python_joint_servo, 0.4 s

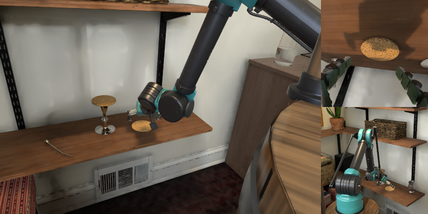R joints -89 61 163 -34 62 55, 351 684 42, 51 46 -73, -68 73 -1, 111. Camera -383 178 549, 77 45 -45, 53 -85 7
arm.servo_j([-1.551, 1.056, 2.838, -0.599, 1.080, 0.955])
arm.gripper.move(0.111)

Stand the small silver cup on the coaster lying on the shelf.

arm.servo_j([-1.371, 0.870, 2.758, -0.325, 0.989, 0.521])
arm.gripper.move(0.094)
